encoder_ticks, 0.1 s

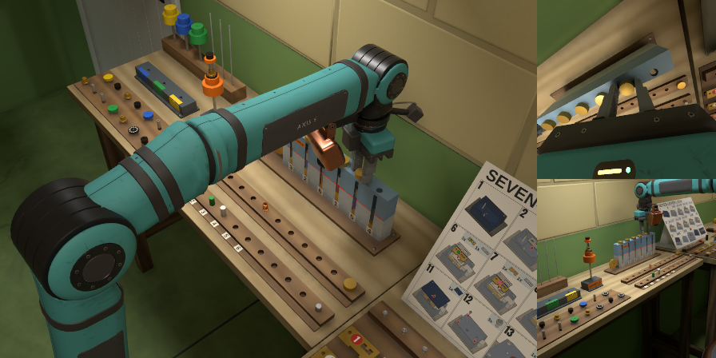R joints 13 3 93 0 84 -162, 672 -135 136, 0 1 -100, -51 -86 0, 29. Camera -64 -468 885, 57 44 -70, 60 -80 -1
2191,2079,3105,2051,3009,206,29

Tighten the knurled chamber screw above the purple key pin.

2190,2079,3105,2049,3008,533,18
